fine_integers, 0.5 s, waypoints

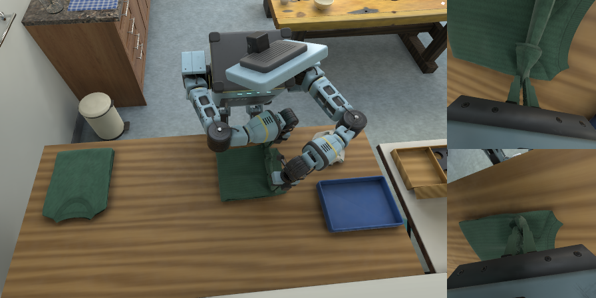R 317 81 81, 0 -25 -97, -1 97 -25, 8. L 542 70 81, -1 -24 -97, 0 97 -24, 8. Base. Camera 936 -206 1172, -49 5 -87, 10 100 1
31742,8073,8132,104,-31120,4010,807,54223,7029,8094,-34,-31090,3836,793,0,0,0

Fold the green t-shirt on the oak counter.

31878,9467,3732,95,-30875,5437,461,54140,8242,3694,-65,-30865,5457,487,0,37,0
